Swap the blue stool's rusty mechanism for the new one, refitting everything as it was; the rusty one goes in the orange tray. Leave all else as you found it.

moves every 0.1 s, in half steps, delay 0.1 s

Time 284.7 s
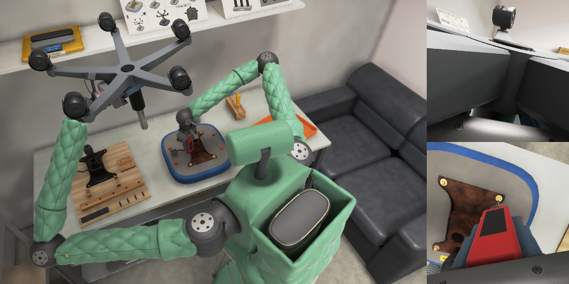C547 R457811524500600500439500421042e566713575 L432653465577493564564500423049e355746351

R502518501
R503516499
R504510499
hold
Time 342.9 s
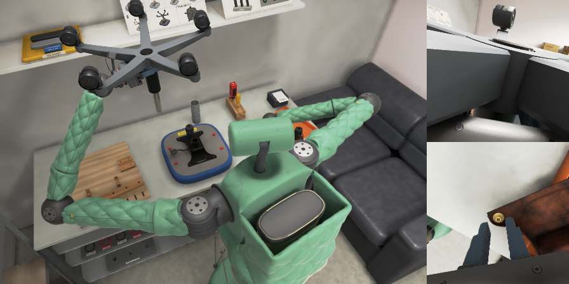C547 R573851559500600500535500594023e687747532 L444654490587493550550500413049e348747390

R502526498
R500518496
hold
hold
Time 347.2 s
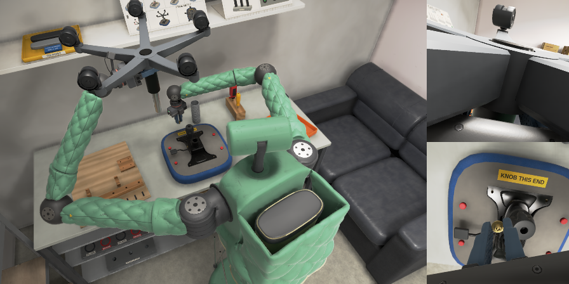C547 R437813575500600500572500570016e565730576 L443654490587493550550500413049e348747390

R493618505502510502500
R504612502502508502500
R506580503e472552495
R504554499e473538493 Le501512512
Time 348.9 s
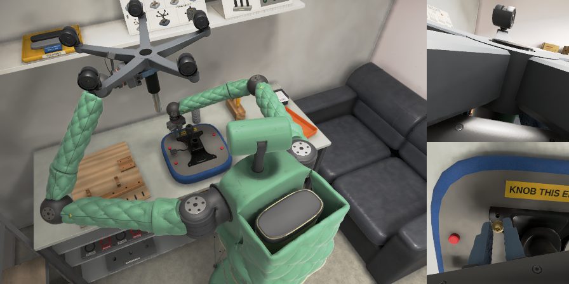C547 R435842577500600501576500565016e556746575 L443654490587493550550500413049e348747390

R504516500
R504518500
R502512500
R502508500
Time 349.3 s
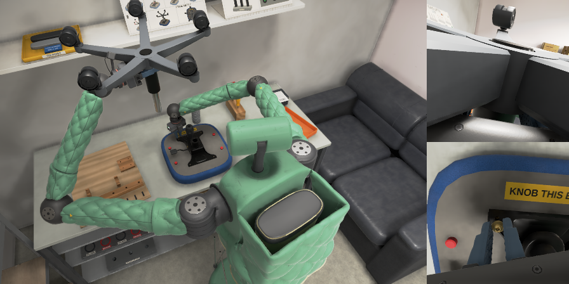C547 R435845577500600500576500565016e556748575 L443654490587493550550500413049e348747391

R504504499
R504502499
R504502499
R502504500
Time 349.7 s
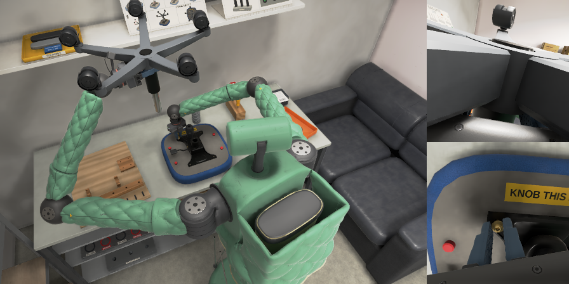C547 R435847577500600500576500565016e556749575 L443654490587493550550500413049e348747390

R502506500
hold
hold
R504496499
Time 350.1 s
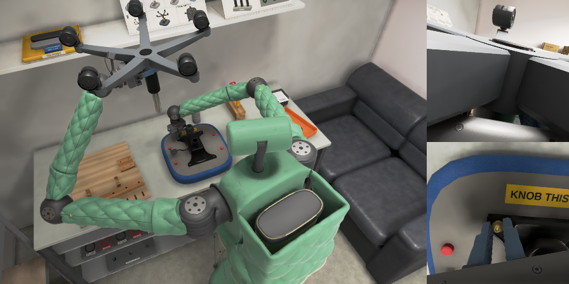C547 R435849577500600500576500565016e555750575 L443654490587493550550500413049e348747390

hold
R504494499
R502486498
R502476498
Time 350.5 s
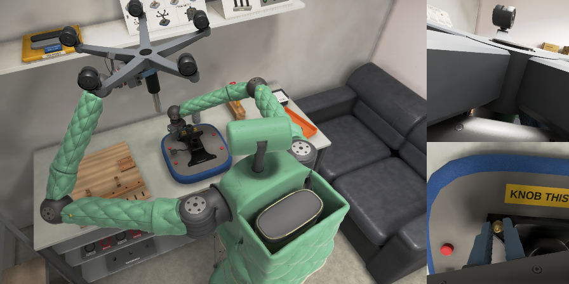C547 R435849577500600500576500565016e556750575 L443654490587493550550500413049e348747390

R502470498
R502472498
R502482498
hold
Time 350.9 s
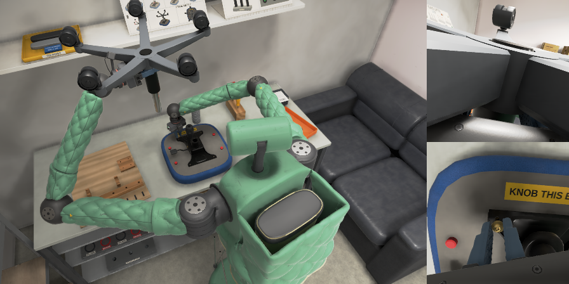C547 R435844577500600501576500565016e556748575 L443654490587493550550500413049e348747390

hold
R504506500
R504516500
R504514499
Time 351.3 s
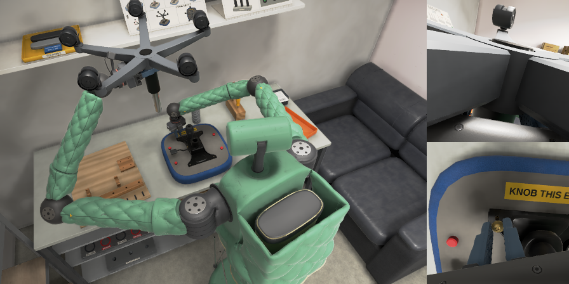C547 R435844577500600500576500565016e556748575 L443654490587493550550500413049e348747390

R504506499
R504504499
R502504498
R502504498
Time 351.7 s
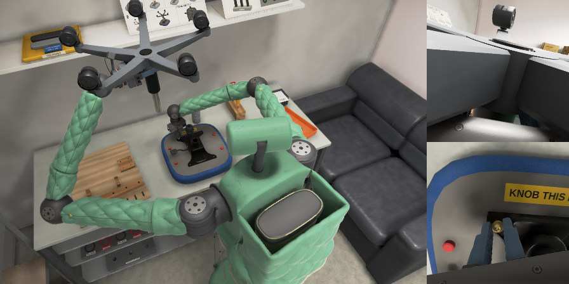C547 R435847577500600500576500565016e556750575 L443654490587493550550500413049e348747390

R502506498
hold
hold
hold
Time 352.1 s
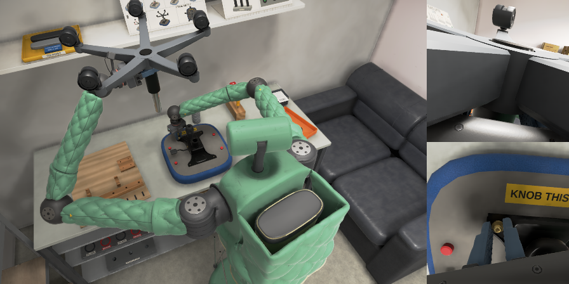C547 R435849577500600500576500565016e556751575 L443654490587493550550500413049e348747390

hold
hold
hold
hold
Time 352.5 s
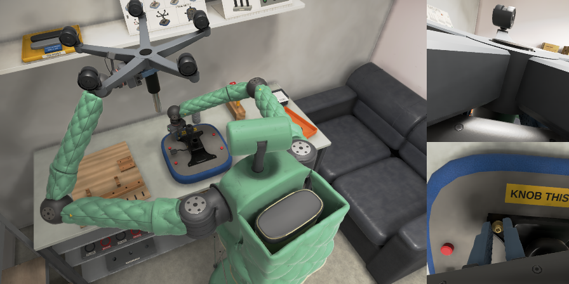C547 R435849577500600500576500565016e556751575 L443654490587493550550500413049e348747390

R502496498
hold
hold
hold
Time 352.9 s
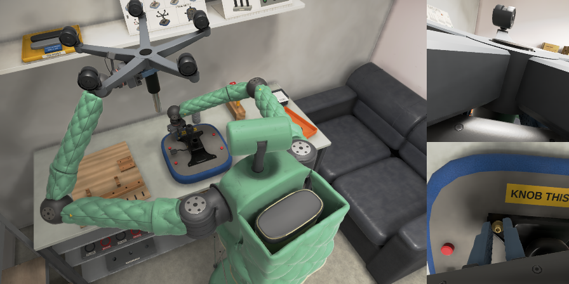C547 R435849577500600500576500565016e556751575 L443654490587493550550500413049e348747390

R504486499
R504474499
R502468500
R502474498
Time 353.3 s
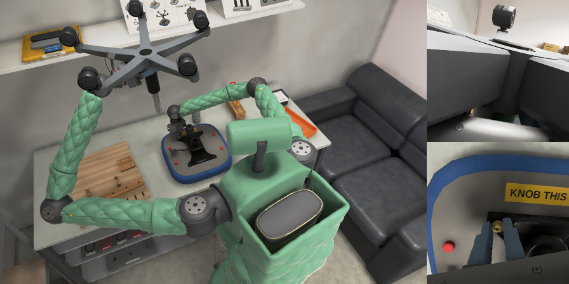C547 R435846577500600501576500565016e556749575 L443654490587493550550500413049e348747390

R504482499
hold
hold
hold
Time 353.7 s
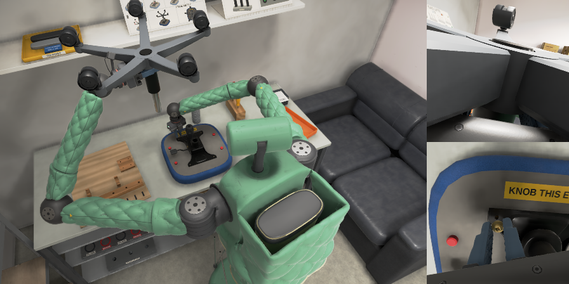C547 R435843577500600501576500565016e557748575 L443654490587493550550500413049e348747390

R502508498
R500516496e477518493
R502514496e476516495
R502506498 Le502508516
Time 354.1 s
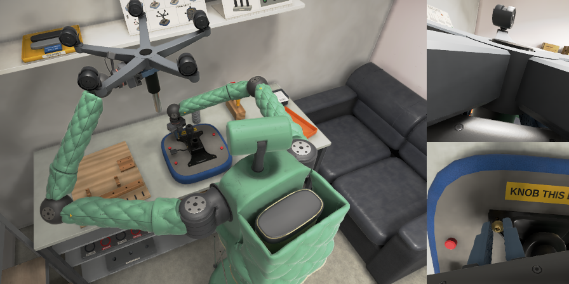C547 R435846577500600500576500565016e556749575 L443654490587493550550500413049e348747390

R504506499
R502498500
R504508499
R502506498
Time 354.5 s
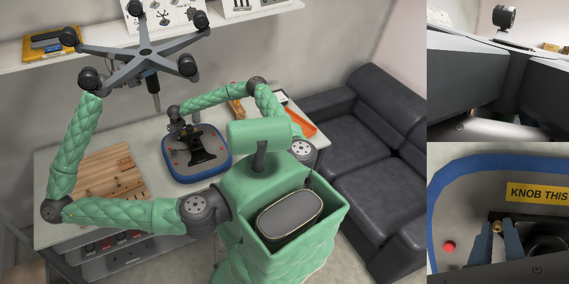C547 R435847577500600500576500565016e555748575 L443654490587493550550500413049e348747391

hold
hold
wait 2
R504496500500500500506
hold
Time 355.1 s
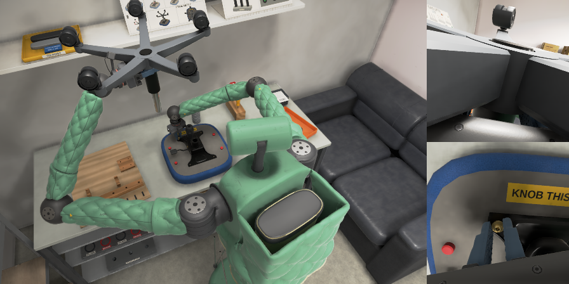C547 R435849577500600500576500565016e555749575 L443654490587493550550500413049e348747391

hold
hold
hold
hold
R502476498500502500500
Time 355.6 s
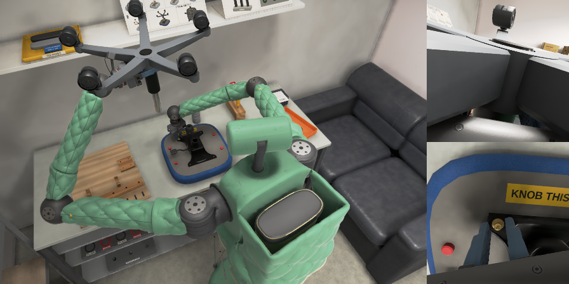C547 R435849577500600500576500565022e555749575 L443654490587493550550500413049e348747391

R502456498500506500511
R504436499500522500500
R504428499500540500517
R502422498500552500500
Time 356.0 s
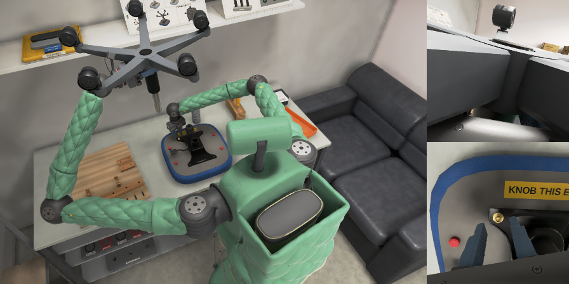C547 R435841577500600500581500559033e556745575 L443654490587493550550500413049e348747391

R502422498500558502513
R508426497500562500500
R513436494500562500507
R520446486500562500500
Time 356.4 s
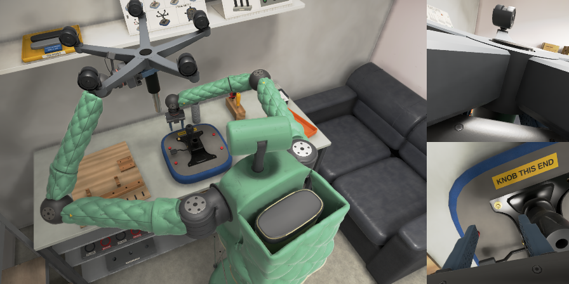C547 R435827577500600500596500527059e559737576 L443654490587493550550500413049e348747391

R529456479498562500500
R538466472498560500500
R548476468500562500500e522488503
R555486460500562500500e526490503
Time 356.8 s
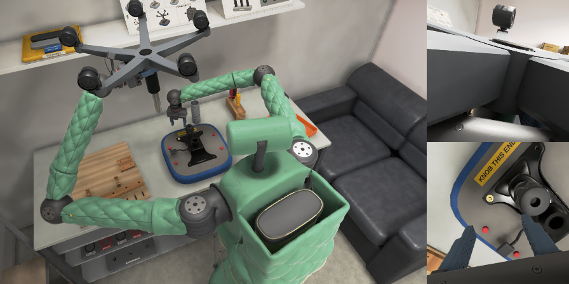C547 R440816573500600500597500476066e565732576 L443654490587493550550500413049e348747391

R559492459500562500500e532490502
R562502455500562500500e532498502 Le502504512
R560510457500562500500
R553518462498560500500
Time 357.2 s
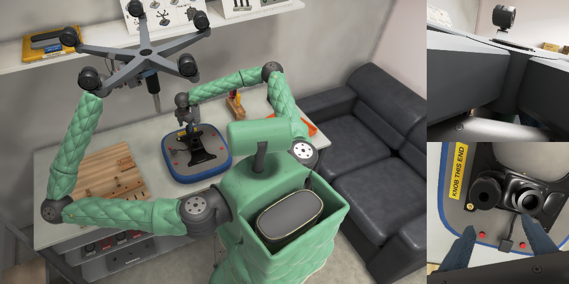C547 R452816564500600500576500435066e575728577 L444654490587493549549500413049e348747391

R549534466498558500500 L506488499500500502500
R537548474500544500500
R524556483500530500500
R513550490 L504488499
